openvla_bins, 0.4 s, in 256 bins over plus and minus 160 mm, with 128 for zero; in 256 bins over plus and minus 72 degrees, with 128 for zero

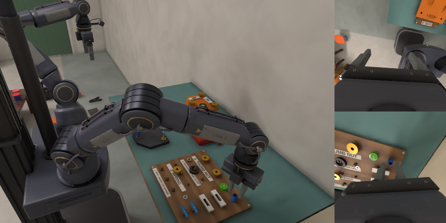R 226 259 736, -2 84 55, 71 40 -58, 28. L -405 -296 1163, -2 84 54, 49 48 -73, 110. Base. Camera 663, 2 -84 -54

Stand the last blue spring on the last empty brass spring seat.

129 132 130 128 128 128 65 128 128 128 128 128 128 255 128 128 128
